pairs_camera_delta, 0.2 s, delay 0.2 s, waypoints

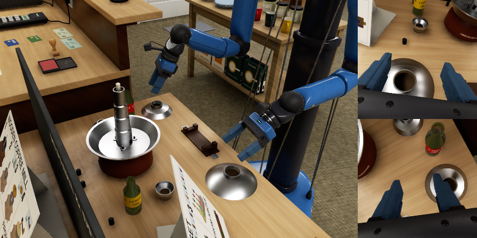R -95 -126 1247, -45 79 42, -22 -56 80, 53. L 173 88 1008, -79 62 4, -38 -53 76, 84. Base. Camera 769, 1 -82 -57

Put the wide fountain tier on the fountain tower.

R: position x=+0 y=+0 z=-1 | L: position x=+25 y=+12 z=+4 rotation rx=-0.8 ry=-3.7 rz=+0.0 | base forward=+0 left=+0 turn_left=+0.0
